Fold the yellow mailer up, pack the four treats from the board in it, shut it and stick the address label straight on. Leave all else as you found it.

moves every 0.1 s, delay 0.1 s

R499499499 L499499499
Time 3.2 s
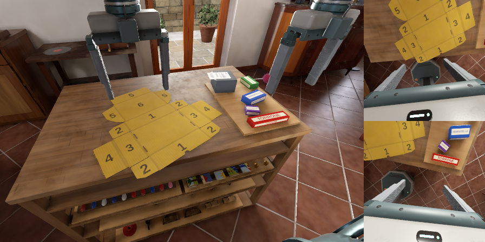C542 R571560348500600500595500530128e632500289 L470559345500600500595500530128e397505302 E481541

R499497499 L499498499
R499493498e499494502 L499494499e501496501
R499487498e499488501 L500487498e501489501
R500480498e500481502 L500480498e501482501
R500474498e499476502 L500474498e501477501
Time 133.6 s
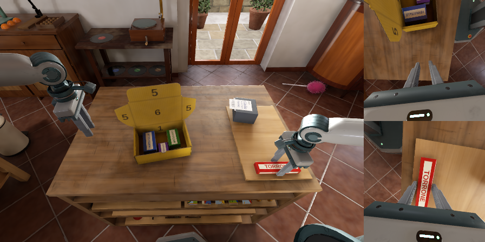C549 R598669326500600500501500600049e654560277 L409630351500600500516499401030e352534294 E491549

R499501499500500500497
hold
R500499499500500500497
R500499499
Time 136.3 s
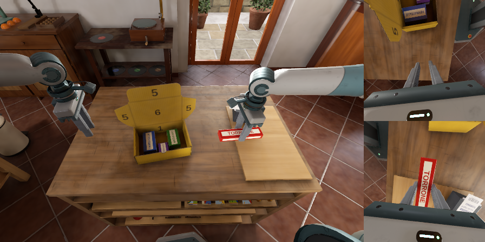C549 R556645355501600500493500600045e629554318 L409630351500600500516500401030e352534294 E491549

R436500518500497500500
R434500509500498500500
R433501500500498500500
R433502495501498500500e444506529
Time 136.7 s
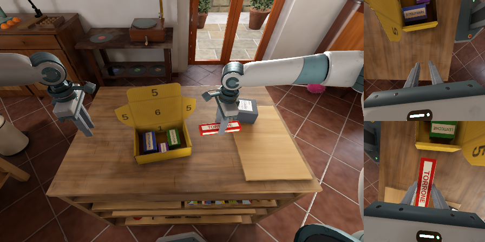C550 R536645363501600500489500599045e612554332 L409629350500600500516499401030e352534293 E491549

R434502492501498501500e443504526
R433503491501498501500
R433503491500498501500
R433502491500498500500
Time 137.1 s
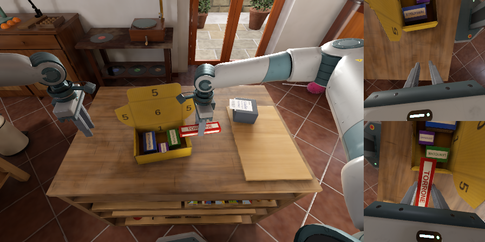C550 R514646362501600501487500599045e593556341 L409629350500600500516499401030e352534293 E491549

R434502491500498500500
R434502491e437507511
R434503491501498501500e435506508 Le501501502
R437502492501498501500e438506505
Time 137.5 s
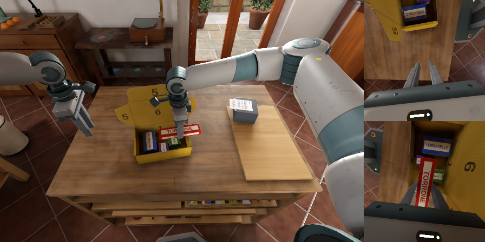C550 R492648360501600500485500599045e573558347 L409629350500600500516499401030e352534293 E491549

R455502493e456507502
R475499496e476504501
Re492502500
hold
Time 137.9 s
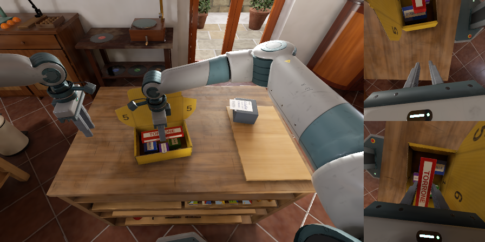C550 R476649358501600501483500599045e558560349 L409630350501600500516499401030e353534293 E491549

hold
hold
R502511499
R502523500499500500500
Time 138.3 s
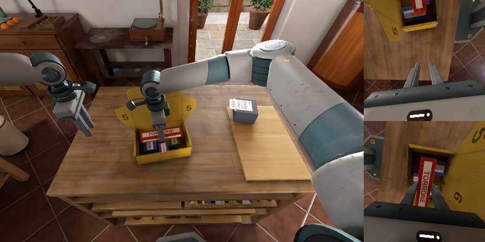C550 R475649358500600501483499599045e557560349 L409630350500600500516499401030e352534293 E491549

R503534499
R504535500
R504529499
R502520499
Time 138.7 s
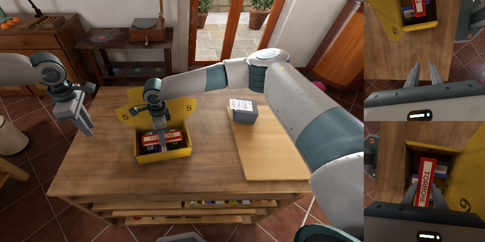C550 R476658358500600500483501599045e557566349 L409630350501600500516499401030e352534293 E491549

R501511499
hold
hold
hold
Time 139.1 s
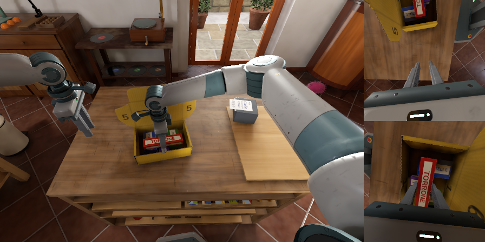C549 R476664359500600500483500599045e556570348 L409630350501600500516500401030e352534293 E491549

R501500499500500500512 L510494505
R501499499 L518489511
R501498499 L525485516
R502496499e497494501 L527484517
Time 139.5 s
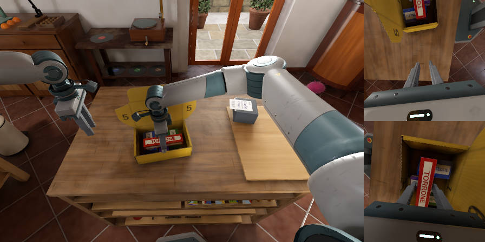C549 R476664359500600500483500599057e557570348 L411628352501600500516499401030e354533295 E491549

R501490499e499492501 L528484516499500501500
R501481499 L528484517
R502465499 L528483517499500500500
R505451500 L528484517
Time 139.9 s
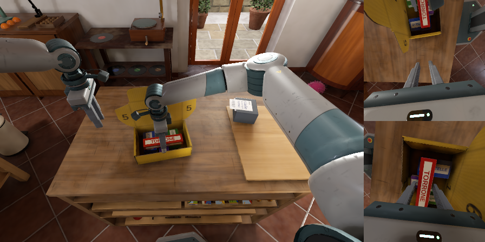C550 R476662358500600500483500599057e556567348 L419624357500600499516499401030e361531302 E491549

R514444504 L528484517499500500500e526492521
R524444508 L527485518
R535448511e534467498 L522487523e520496515
R541451513499500500473e539469496 L517490527e525501520
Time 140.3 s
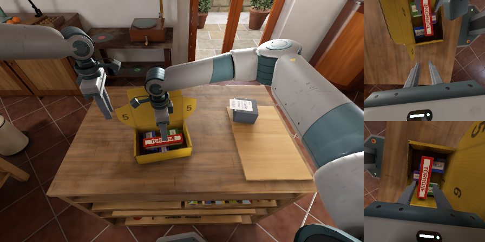C550 R479645360500600500483500599057e562558349 L429619363500600498516498401030e369528308 E491549

R544455517e541472494 L510495531e523505519
R545458520 L504499531e522507518
R546462526499500499500 L501501523
R546466530498500499500
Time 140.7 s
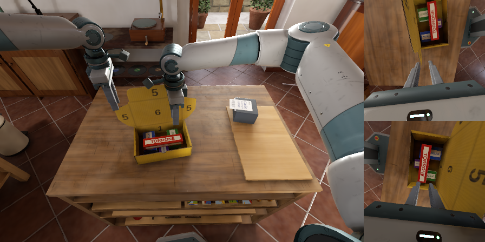C550 R493630365499600500483500599030e575548347 L433617373500600497516497401030e376528314 E491549

R545468534498500499500
R541472538498500499500
R527480545
R511489549e484498504
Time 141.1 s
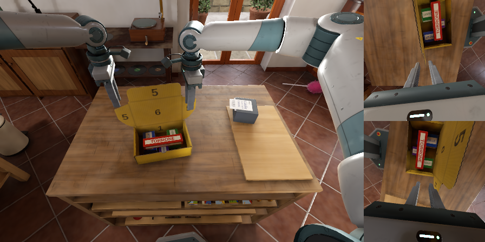C550 R507619375500600497483503599030e586543344 L433617376500600497516497401030e378529315 E491549

R501496538
hold
hold
hold
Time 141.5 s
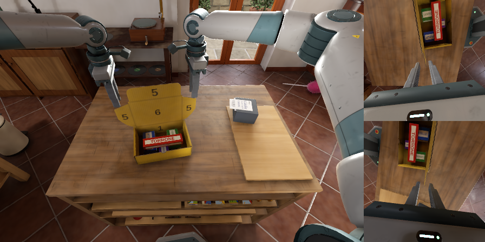C550 R511617388500600496483504599030e582542344 L433617376500600498516498401030e378529315 E491549

R500499499
hold
hold
hold
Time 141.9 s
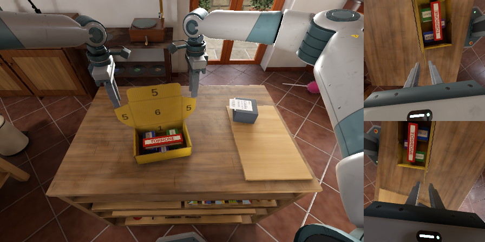C550 R510617389500600497483503599030e582542345 L433617376500600498516498401030e378529315 E491549

R500500500 L500499500
hold
hold
hold
R499513497 L500514497
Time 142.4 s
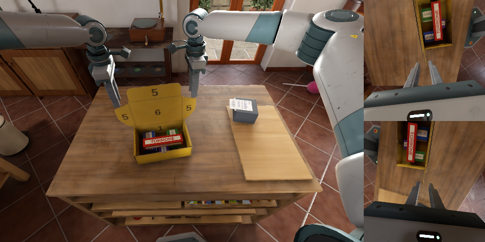C550 R510617389501600497483503599030e581542345 L433617376500600498516498401030e378529315 E491549

R498527496 L499528495500499499500
R498533495 L498534495
R499529497 L498530497
R500518498 L500518498500500500500
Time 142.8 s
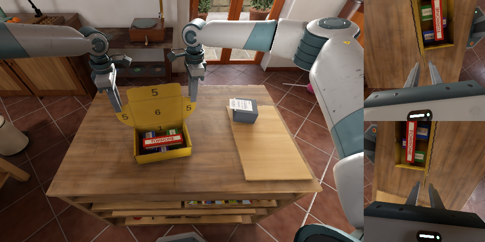C550 R510625388501600497483503599030e581546345 L432625375501600497517497402030e377533316 E491549

hold
hold
R500500498500500501470 L500500498500500500470
hold
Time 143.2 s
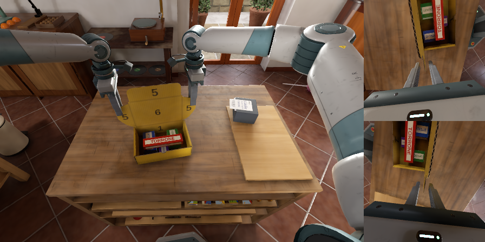C550 R510628388501600497483503599030e581549345 L433628375500600497517497401030e377536316 E491549

R500500499
L500500499
R500500499501501500500 L500500499500499500500e504500503
R501500496501508500500 L501500496500492500500e502498501
R501500493500516500500 L502500493500484501500e502495500
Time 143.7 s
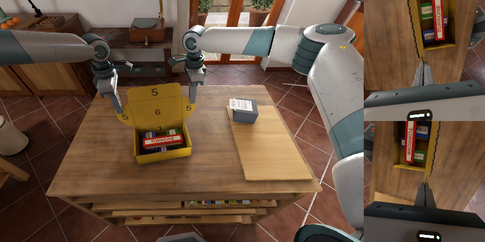C550 R510628388500600497483503599002e581549345 L432628375501600497517497402002e377536316 E491549

R501500490500522500500 L503500491500478501500
R500500490500525499500e502497499 L504500490500475501500
R499500489500526499500 L504500490500474501500
R499500489500526499500 L505500490500474500500
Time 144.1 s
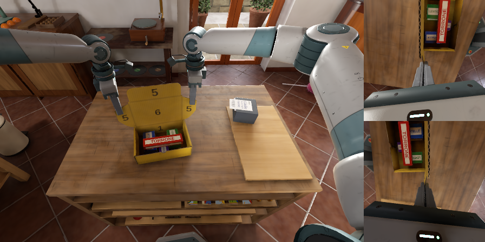C549 R510628386500600497504503600002e583549345 L433628373500600498537498407002e377534316 E491549

R498500489500526499500 L506500491500474500500
R497500489500526499500 L506500491499474500500
R496500490500527499500 L507500492499474500500
R496500490500527500500 L508500492499474500500e506494502
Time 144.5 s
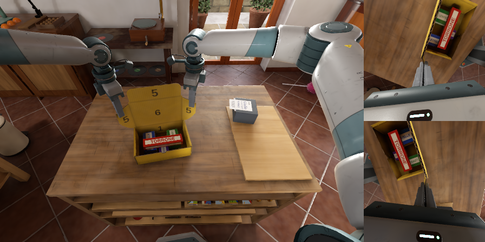C549 R509629383500600498532502595002e584548345 L435629370500600498562498422002e377532316 E491549

R495500490500527500500e496497501 L508500493500474501500e507494503
R494500491500526500500 L509500493500474501500e507495503
R494500491500526500500 L509500494499474500500e507497504
R493500492500526500500 L510500494499474500500
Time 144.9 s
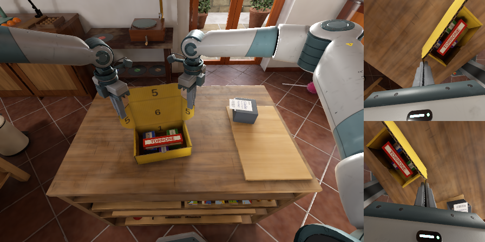C549 R508628380500600498558502581002e583547345 L437628368500600498582498443002e378530316 E491549

R492500492500526500500 L510500495499474500500
R492500493500526500500 L510500496499474500500
R491500493500526500500 L510500497499474500500
R491500494500527500500 L510500497499474501500
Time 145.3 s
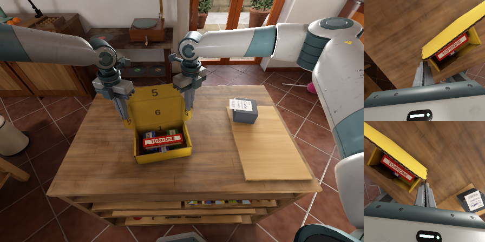C549 R505629378500600498579501561002e582546345 L440629367501600498595499469002e380528316 E491549

R491500494500527500500 L511500498500474501500e512496506
R491500495500526500500 L511500498500474501500e513495506
R490500496500526500500e489498502 L511500499500474500500e512496506
R490500496500526500500 L511500500500474500500e512497506
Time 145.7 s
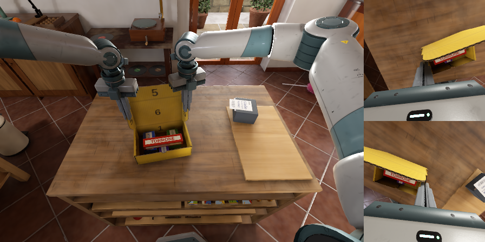C549 R503628376500600498592501539002e580546346 L443628366500600498600500494002e383526318 E491549

R490500497500526500500 L511500501500474500500e512498506
R490500498500526500500 L510500502500475500500e512498506
R490500499500526500500 L510500503500475500500
R491500499500524500500 L509500503500477500500
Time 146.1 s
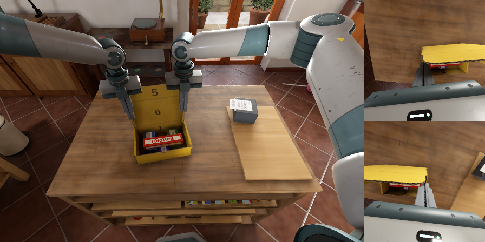C549 R499628375500600498600500507002e577544346 L446628366500600498596500527002e387524319 E491549

R495499499500513500500 L505500501500487500500
R500498499500500500526 L501498499500500500526
R505494499500488500500 L496495497500512500500
R507489500500481501500 L494489496500519499500
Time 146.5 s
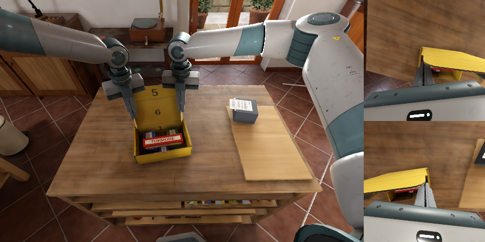C550 R497628375500600498599499490013e575544346 L448628367500600498590501543010e389523320 E491549

R508480500500477501500 L492480496500523499500
R509473500499477501540 L492473496500523499500e490493492
R511470501497481503540 L493472497500519499500e494491493
R513471502494488505514 L495476498500514500500
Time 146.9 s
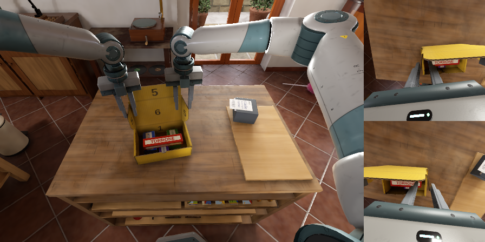C550 R499625375500600498600500510042e578542345 L446625366501600498597500525028e385522317 E491549

R515479504490497508500e517501496 L498479499500509500500
R516487504487504511500 L501480499500506500500
R517494504485508512500 L503478499500504500500
R518497504484510513500 L504478498
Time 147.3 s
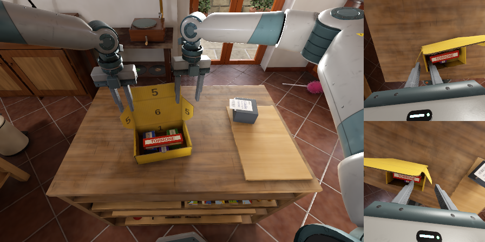C550 R504616377492599489597510521072e584542344 L445616366501600498600499508028e384519315 E491549

R517498504483511513500 L505477497
R517498504483511513500 L506477496
R516499503483511513500 L507477497
R515500504483511513500 L507477498500500500472
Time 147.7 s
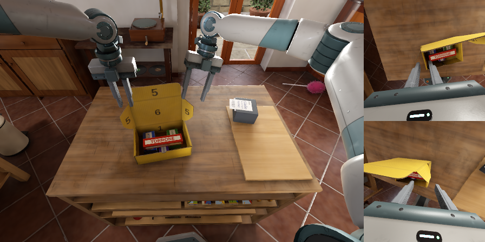C550 R510615378475593473596527506072e592548342 L446609365501600498600499506028e384515314 E491549

R513502504483511513500 L508478500
R510503505483511513500 L510479503501499500500
R507505505483511513500 L511482505503498501500e513490502
R505505505483511513500 L511484507505497501500e513489502
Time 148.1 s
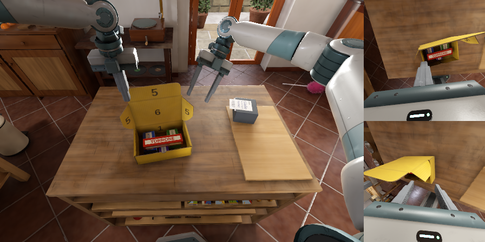C550 R514616380458581460590541487072e596557340 L449602366501600498600499506000e385512313 E491549

R503507504483511513500 L512487509506496501500e514490503
R501508504484511513500 L513488511506496501500e514492504
R500510504484511513500 L514490513507496501500e516493505
R499511505483511513500 L514491514507496501500
